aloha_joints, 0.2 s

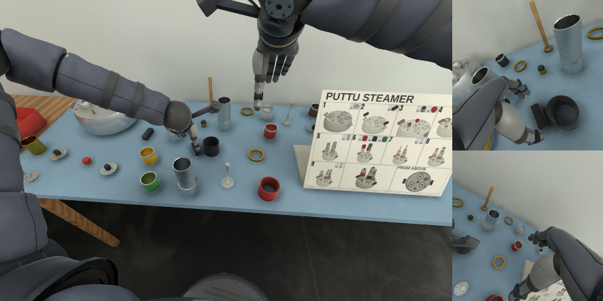R joints 111 13 -82 98 -105 96 -98, 508 36 308, 0 0 -100, 100 0 0, 96, tips 15 -12 123, 21 106 124, 4 106 125, -13 107 122, -28 104 102. L joints -59 139 38 117 54 -60 127, 542 244 66, 9 -12 -99, -81 -58 0, 72, tips 15 -3 125, 24 -90 126, 6 -90 125, -10 -40 66, -22 -39 60. Torso joints 621. Base. Head 14 49. Camera 126 20 529, 64 16 -75, 25 -97 0
[-1.034, 2.427, 0.660, 2.048, 0.941, -1.053, 2.212, 0.75, 0.015, -0.003, 0.125, 0.024, -0.090, 0.126, 0.006, -0.090, 0.125, -0.010, -0.040, 0.066, -0.022, -0.039, 0.060, 1.944, 0.235, -1.423, 1.702, -1.825, 1.684, -1.709, 1.00, 0.015, -0.012, 0.123, 0.021, 0.106, 0.124, 0.004, 0.106, 0.125, -0.013, 0.107, 0.122, -0.028, 0.104, 0.102, 0.621, 0.000, 0.000, 0.000, 0.250, 0.853]

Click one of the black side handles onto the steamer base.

[-1.057, 2.428, 0.669, 2.045, 0.920, -1.061, 2.269, 0.75, 0.015, -0.003, 0.125, 0.024, -0.090, 0.126, 0.006, -0.089, 0.125, -0.010, -0.040, 0.066, -0.021, -0.039, 0.060, 1.944, 0.235, -1.423, 1.703, -1.824, 1.684, -1.709, 1.00, 0.015, -0.012, 0.123, 0.021, 0.106, 0.124, 0.004, 0.106, 0.125, -0.013, 0.107, 0.122, -0.028, 0.104, 0.102, 0.621, 0.000, 0.000, 0.000, 0.250, 0.853]
